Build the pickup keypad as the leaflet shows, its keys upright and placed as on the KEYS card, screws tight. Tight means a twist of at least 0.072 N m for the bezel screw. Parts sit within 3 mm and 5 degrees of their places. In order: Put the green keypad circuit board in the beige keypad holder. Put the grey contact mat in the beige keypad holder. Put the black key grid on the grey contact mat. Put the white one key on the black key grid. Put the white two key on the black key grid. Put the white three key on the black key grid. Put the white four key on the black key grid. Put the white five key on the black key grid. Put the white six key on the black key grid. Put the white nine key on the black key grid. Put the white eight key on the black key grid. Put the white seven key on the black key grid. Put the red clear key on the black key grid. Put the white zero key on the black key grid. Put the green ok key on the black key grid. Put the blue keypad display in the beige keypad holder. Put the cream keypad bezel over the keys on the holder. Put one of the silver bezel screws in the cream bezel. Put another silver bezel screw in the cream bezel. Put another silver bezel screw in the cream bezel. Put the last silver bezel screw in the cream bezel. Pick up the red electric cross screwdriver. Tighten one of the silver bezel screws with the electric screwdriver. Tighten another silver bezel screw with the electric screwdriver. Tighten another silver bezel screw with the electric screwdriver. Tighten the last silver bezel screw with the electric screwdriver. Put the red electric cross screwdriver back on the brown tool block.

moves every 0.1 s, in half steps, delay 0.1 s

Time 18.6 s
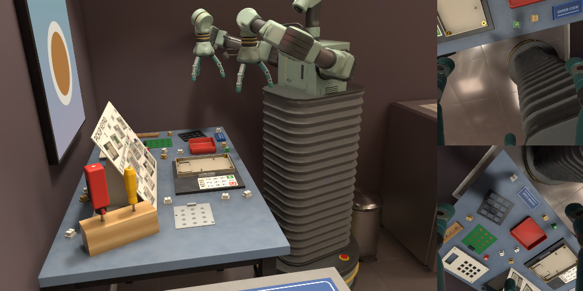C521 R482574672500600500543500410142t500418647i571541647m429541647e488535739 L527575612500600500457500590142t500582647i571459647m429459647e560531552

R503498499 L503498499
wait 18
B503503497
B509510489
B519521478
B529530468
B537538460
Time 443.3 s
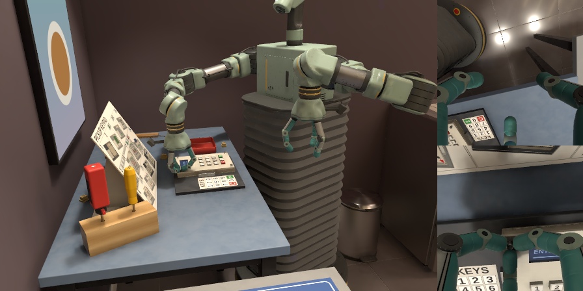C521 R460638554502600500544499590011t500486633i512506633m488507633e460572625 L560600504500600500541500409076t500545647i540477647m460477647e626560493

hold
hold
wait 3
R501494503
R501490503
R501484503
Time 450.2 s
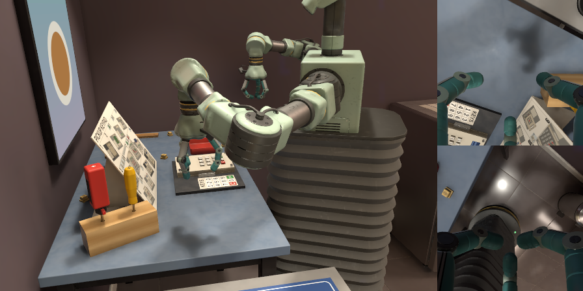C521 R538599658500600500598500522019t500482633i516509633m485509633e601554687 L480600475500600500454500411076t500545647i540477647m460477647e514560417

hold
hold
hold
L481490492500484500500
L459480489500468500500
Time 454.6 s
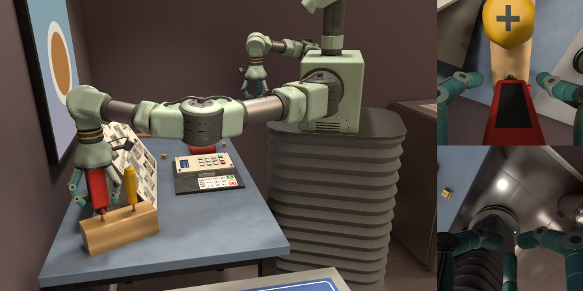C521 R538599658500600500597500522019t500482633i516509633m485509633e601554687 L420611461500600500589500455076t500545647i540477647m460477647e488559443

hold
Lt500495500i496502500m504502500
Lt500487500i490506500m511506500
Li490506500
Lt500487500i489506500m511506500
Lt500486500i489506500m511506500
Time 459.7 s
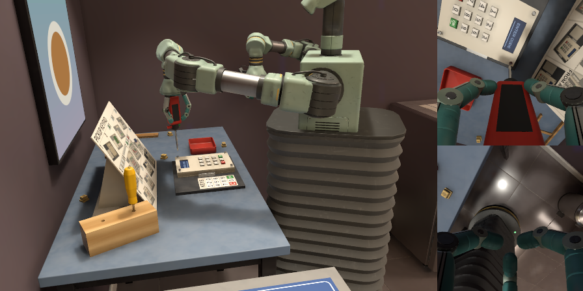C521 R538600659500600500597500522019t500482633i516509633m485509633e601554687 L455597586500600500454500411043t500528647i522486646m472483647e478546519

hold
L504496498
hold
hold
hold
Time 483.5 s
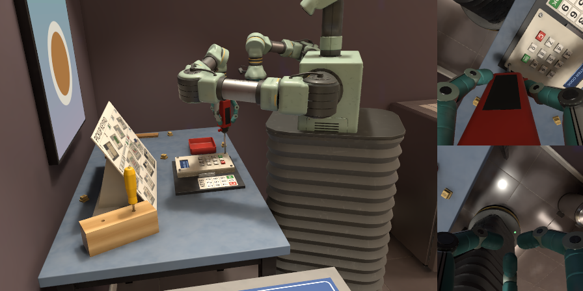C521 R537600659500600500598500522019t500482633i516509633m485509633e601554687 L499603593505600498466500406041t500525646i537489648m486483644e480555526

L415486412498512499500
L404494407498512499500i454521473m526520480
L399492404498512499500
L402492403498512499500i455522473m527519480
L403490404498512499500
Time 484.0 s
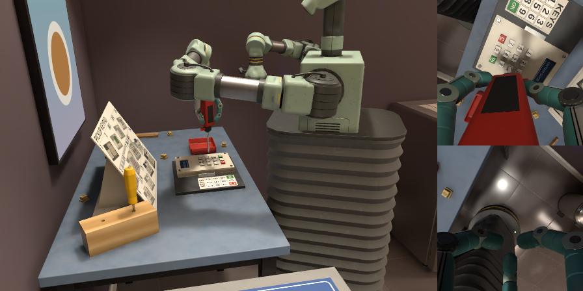C521 R538599659500600500597500522019t500482633i516509633m485509633e600554687 L481597577506600497458500409040t500525646i534486648m484485644e475549509

L408490405500512500500
L410490409500510500500i455523474m527518481
L426496425500508500500
L449504448
L474510470499504502500
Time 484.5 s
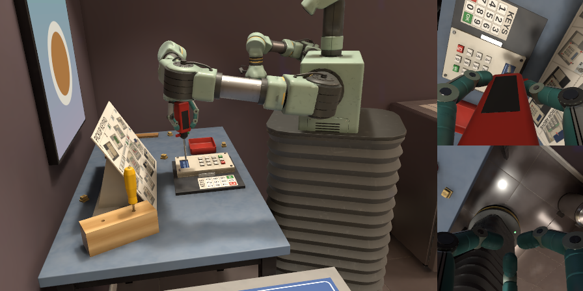C521 R538599659500600500597500522019t500482633i516509633m485509633e601554687 L462596559506600497451500413041t500525646i535487648m484484644e474546492

hold
Li456523474m527518481
L502496497
hold
hold
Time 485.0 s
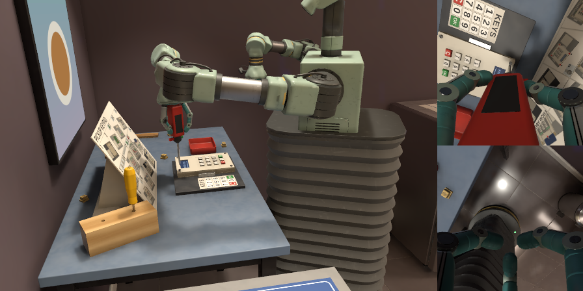C521 R538600659500600500598500522019t500482633i516509633m485509633e601554687 L458598555506600496450499414041t500525646i536488648m485484644e474546490

L499506497
L499514497
L499518497i456524473m527517481
L499514497
L502512497
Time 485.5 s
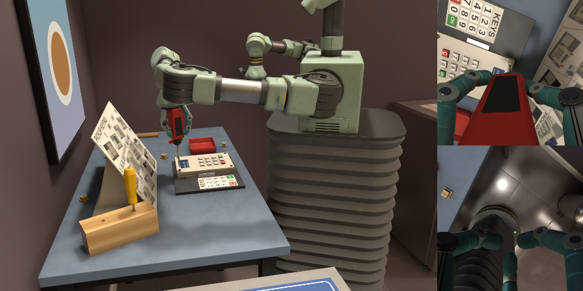C521 R538600659500600500597500522019t500482633i516509633m485509633e601554687 L458601555505600496450499414041t500525646i536488648m485483644e474548490

L502512497
L502512497
L502512497
L502510497
hold
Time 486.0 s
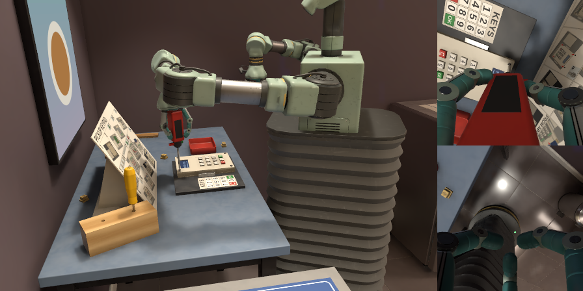C521 R538599659500600500597500522019t500482633i516509633m485509633e601554687 L458603555505600496450499414041t500524646i537489648m486483643e474549489

hold
hold
L502510497
L502510497
Lt500472485i454521473m524518482
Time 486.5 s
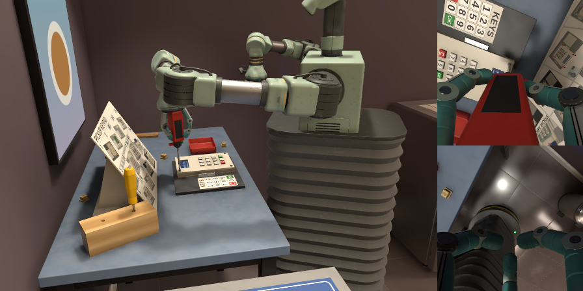C521 R538600659500600500597500522019t500482633i516509633m485509633e601554687 L458603555505600496450499414041t500524645i537489648m487482643e474549490

L502510497
hold
hold
L502510497
hold
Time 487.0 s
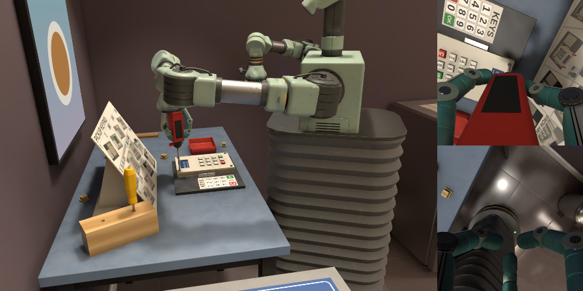C521 R538600659500600500597500522019t500482633i516509633m485509633e601554687 L458603555505600496450499414041t500524646i537489647m487482643e474550490

L502510497
hold
hold
L502510497
hold
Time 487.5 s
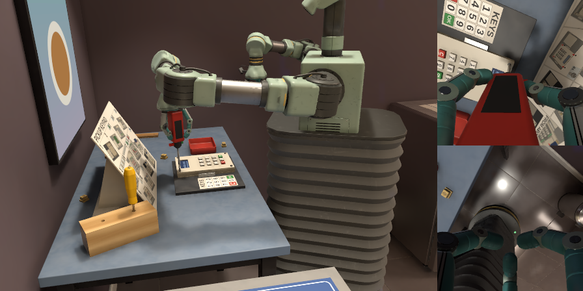C521 R538599659500600500597500522019t500482633i516509633m485509633e601554687 L458603555505600496450499414041t500524646i537489647m487482643e474550490

hold
hold
L502510497
hold
hold
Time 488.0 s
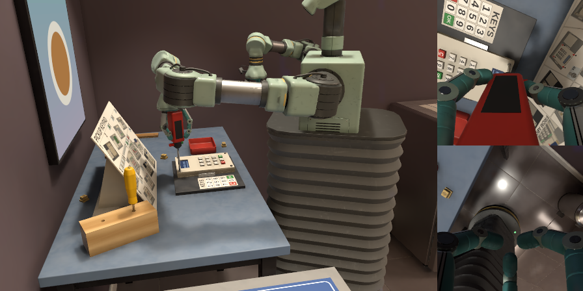C521 R538599659500600500597500522019t500482633i516509633m485509633e601554687 L458604555505600496450499414041t500524646i537489647m487482643e474550490

hold
L502510497
hold
hold
Li453521473m524518483
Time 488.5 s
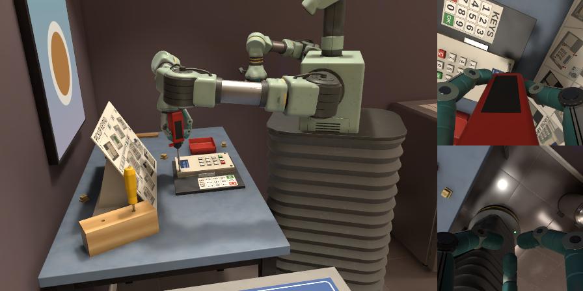C521 R538599659500600500597500522019t500482633i516509633m485509633e601554687 L458604555505600496450499414041t500524646i537489647m487482643e474550490

hold
L502510497
hold
hold
L502510497
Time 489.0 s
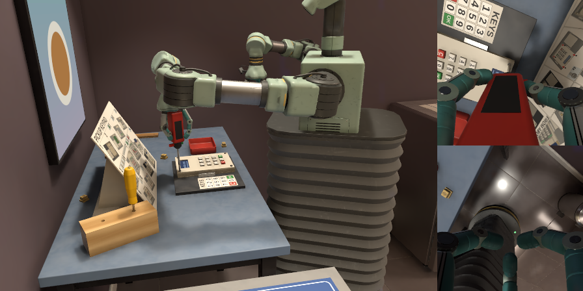C521 R538599659500600500597500522019t500482633i516509633m485509633e601554687 L458604555505600496450499414041t500524646i537489648m487482643e474550490

hold
hold
hold
hold
hold
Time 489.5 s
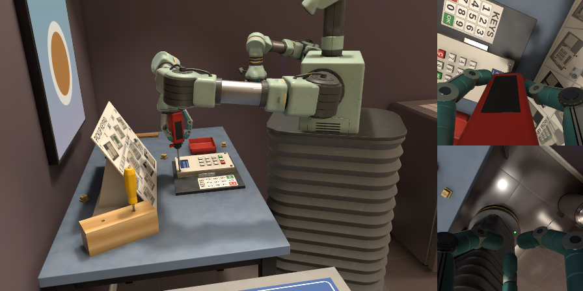C521 R538599659500600500597500522019t500482633i516509633m485509633e601554687 L458604555505600496450499413041t500524646i536488648m486483643e474550490

hold
hold
L499510497
Li458526474m529514482
Li459528474m531512482
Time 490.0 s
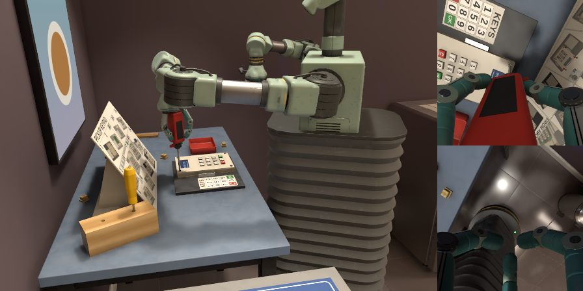C521 R538599659500600500597500522019t500482633i516509633m485509633e600554687 L458604555506600495451498413040t500525646i531483647m481487644e474550490

Li462531474m534509481
hold
Lt499472485i463532474m534509480
hold
L502506497500498500500t499472485i463533474m535508480
L503502495500490500500
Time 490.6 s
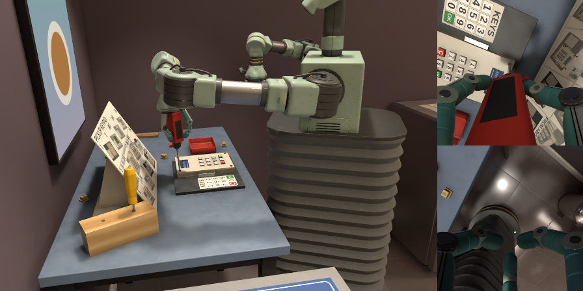C521 R538600659500600500597500522019t500482633i516509633m485509633e600554687 L457604555506600496452500413040t500525646i531484647m480486644e474550490

L502498494500482500500t499472485i464533473m535507479
L502496494500478500500
L503490495500480500500
L503484495500488500500t499472485i462532473m534509480
L505466496500494500500
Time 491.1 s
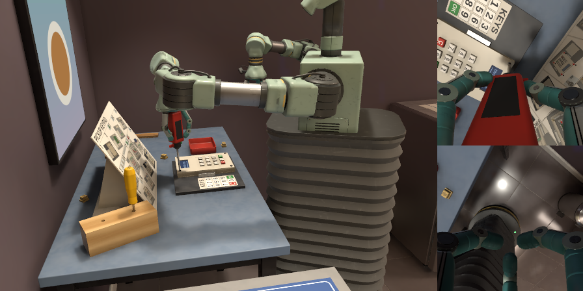C521 R538600659500600500597500522019t500482633i516509633m485509633e601554687 L457604555506600497465499406041t500525646i535488647m484483644e474551489

L505442496
L505404496i453518474m524523481
L505360496e511418515
L504338491502500501500e517400517
L498358479498494499500
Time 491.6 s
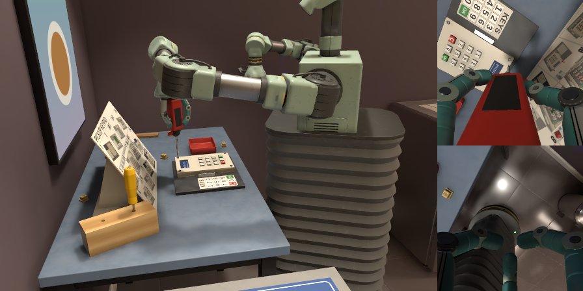C521 R538599659500600500597500522019t500482633i516509633m485509633e601554687 L458586554506600497467499406040t500524646i535486648m484484644e475540490

L482376456498484499500i454522473m526520480
L467400424500470500500
L459432394500458500500i456523474m528519480
L456464373501450503500
L455488364499448502500
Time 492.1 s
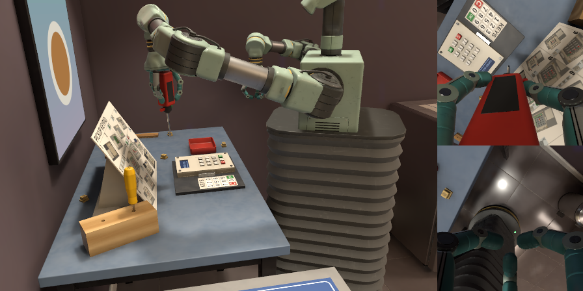C521 R538600659500600500597500522019t500482633i516509633m485509633e601554687 L452568542506600498484499401040t500524646i535486648m484484644e479528484

L453506363499446502500i456524473m528518480
L451514367499446502500
L450518368499446502500
L451518367499446502500
L452516365500446500500
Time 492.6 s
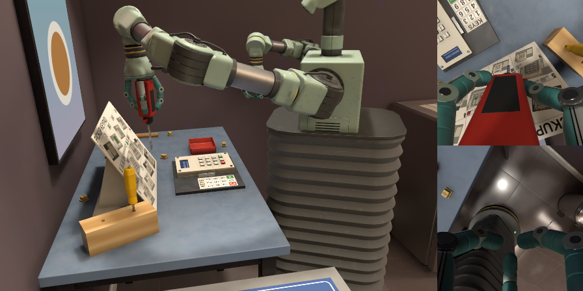C521 R538599659500600500597500522019t500482633i516509633m485509633e601554687 L441570515505600500523499403041t500524646i535487648m484483644e483530465

L452516365500446500500
L452516365500446500500i456524473m528517480
L451518367499446502500
L451518367499446502500
L453518368499446502500
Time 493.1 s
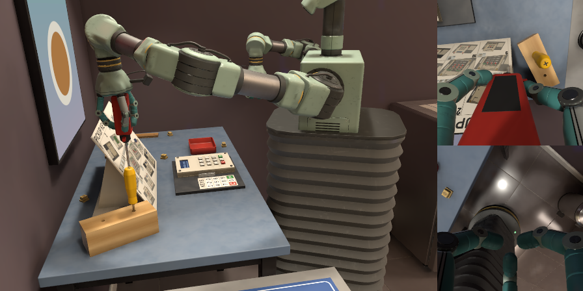C521 R538599658500600500597500522019t500482633i516509633m485509633e601554687 L428575484505600503561499421041t500524646i537488648m486482643e487534452

L453518368500446500500
L459528377500450500500i455523473m526517481
L463544395500458500500
L475558424500470500500
L487564459
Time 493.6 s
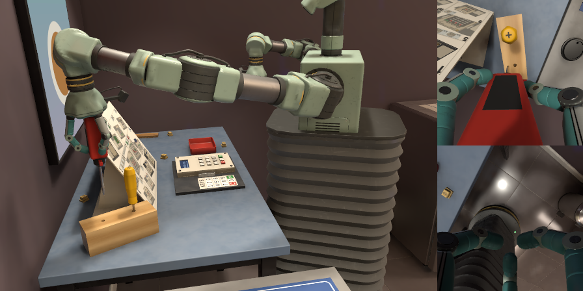C521 R538599658500600500597500522019t500482633i516509633m485509633e601554687 L420581462504600505583499444041t500524645i537489648m487482643e486537452

L497552483499492502500m525518482
L502530497
hold
hold
L506496502
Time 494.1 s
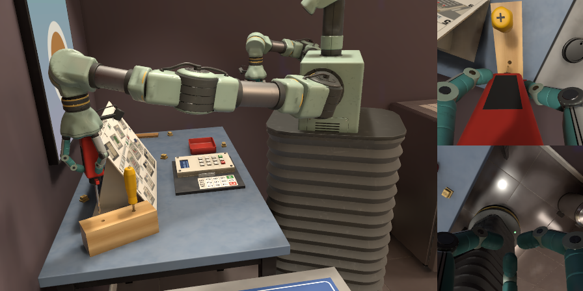C521 R538599658500600500597500522019t500482633i516509633m485509633e601554687 L418590458504600504586499449041t500524646i537489648m487482643e485543450

hold
L504496501
hold
Li454522473m524517483
L504500501501500498500
L503512499501500496500
L503522499499500494500
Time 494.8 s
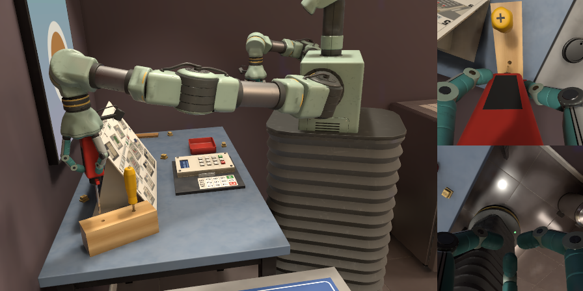C521 R538599658500600500597500522019t500482633i516509633m485509633e601554687 L418590458504600504586499449041t500524645i537489648m487482643e486543450

L503526499
L503524499498500496500
L504524501
L506530499
L504544501
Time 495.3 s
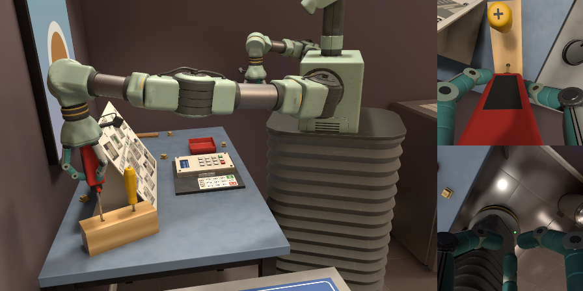C521 R538599658500600500597500522019t500482633i516509633m485509633e601554687 L418596458507600503586496449041t500524645i537489648m487482643e484546452

L504552501
L504558501
L504552501
L504540501
L504526501
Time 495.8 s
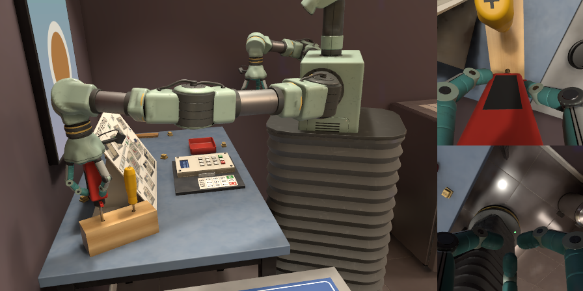C521 R538599658500600500597500522019t500482633i516509633m485509633e601554687 L418607458507600503586495449041t500524645i537489648m487482643e484552450

hold
hold
hold
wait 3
L505494503
hold
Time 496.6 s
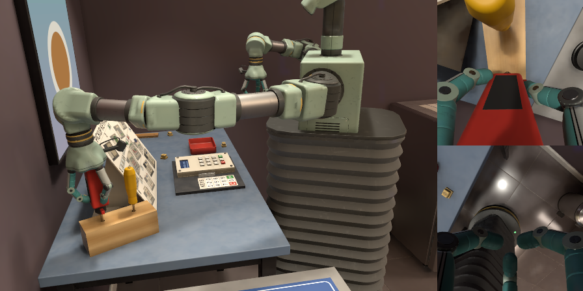C521 R538599658500600500597500522019t500482633i516509633m485509633e601554687 L418611458507600503586495449041t500524645i537489648m487482643e484555449

hold
hold
L503496502t500477488i461519481m520514488
Lt500491497i484508496m508506497
Lt500501500i501500500m499500500
L504496501t500502500i501499500m499499500
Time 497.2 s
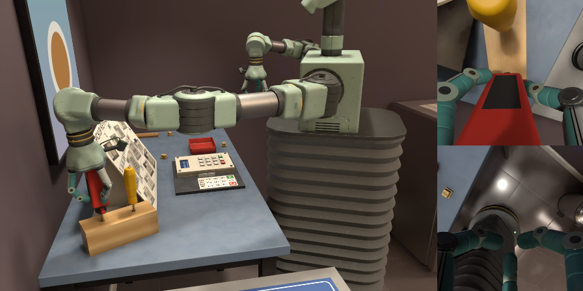C521 R538599658500600500597500522019t500482633i516509633m485509633e601554687 L418611459507600503586495449042t500524646i538488648m486482644e484555449

Lt500503500i502499500m498499500
Lt500503500i502499500m497498500
Lt500514500i505493498m484495501
Lt500516500i505490498m480496502
Lt500513500i500492499m483498502
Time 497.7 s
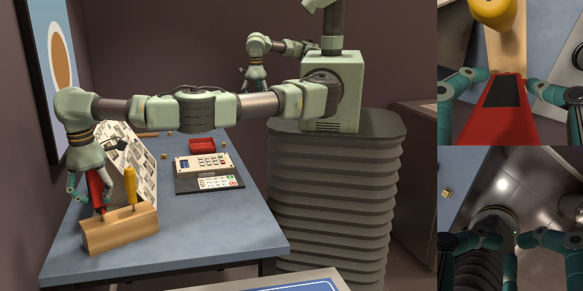C521 R538599658500600500597500522019t500482633i516509633m485509633e601554687 L418611459507600503586496449059t500535646i542484648m477479645e484555449

Li496496499m490500501
Li495500500
Lm497500501
L504496501i498500500
L504482501
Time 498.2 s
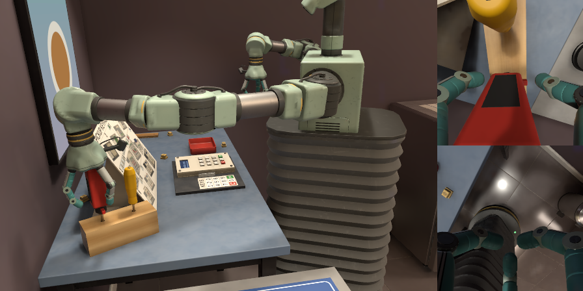C521 R538599658500600500597500522019t500482633i516509633m485509633e601554687 L418611459507600503586495449072t500544646i539478647m463478646e484555449

L503464499
L503430499
L503402499
L506380502
L513372506499500502500
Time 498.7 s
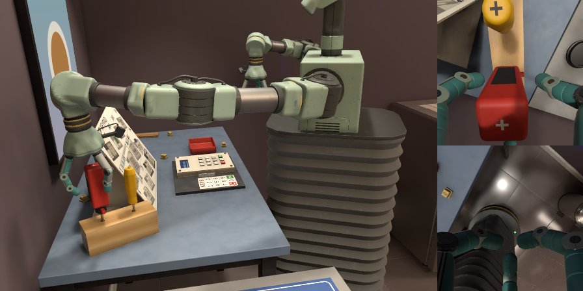C521 R538599658500600500597500522019t500482633i516509633m485509633e601554687 L418599459507600504586496449073t500544646i538478647m462477647e484549451

L530392516
L553420525498500503500
L575448532497500505500
L594460540497500508500
L605466548497500508500
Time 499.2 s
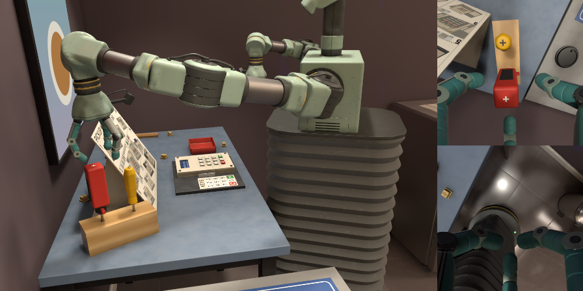C521 R538599659500600500597500522019t500482633i516509633m485509633e601554687 L426581463505600502586497449073t500544646i538478647m462477647e489539446

L599472546497500508500
L580478538
L549488524
L524494511500500500500
hold
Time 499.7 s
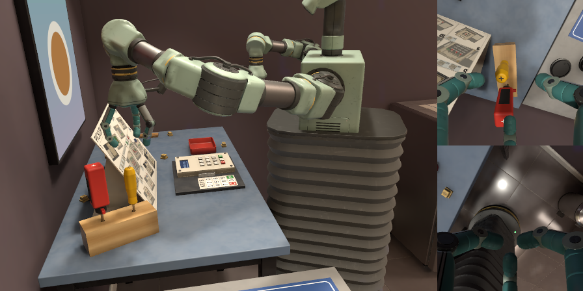C521 R538599659500600500598500522019t500482633i516509633m485509633e601554687 L443576470500600500586500449073t500544646i538478647m462478647e498539433

hold
hold
hold
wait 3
L500498500
hold
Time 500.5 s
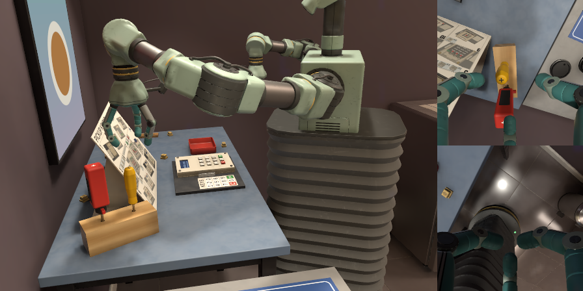C521 R538599658500600500597500522019t500482633i516509633m485509633e601554687 L443576471500600500586500449073t500544646i538478647m462478647e499539433

hold
hold
hold
hold
hold
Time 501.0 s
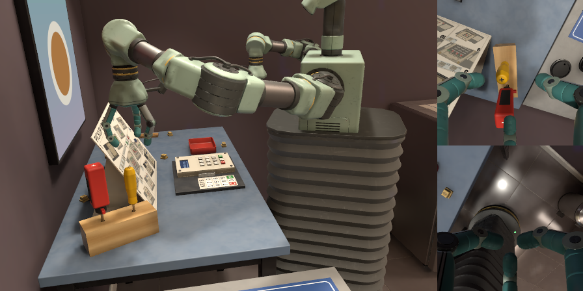C521 R538599658500600500597500522019t500482633i516509633m485509633e601554687 L443576471500600500586500449073t500544646i538478647m462478647e498539433

hold
hold
hold
hold
hold
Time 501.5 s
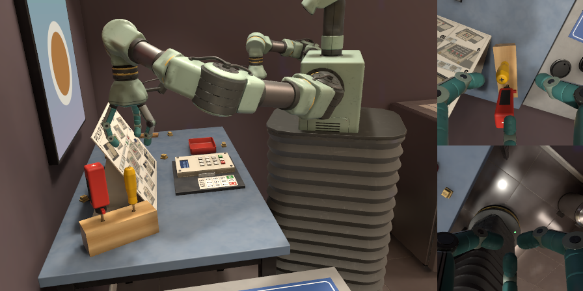C521 R538599658500600500597500522019t500482633i516509633m485509633e601554687 L443576471500600500586500449073t500544646i538478647m462478647e498539433

done
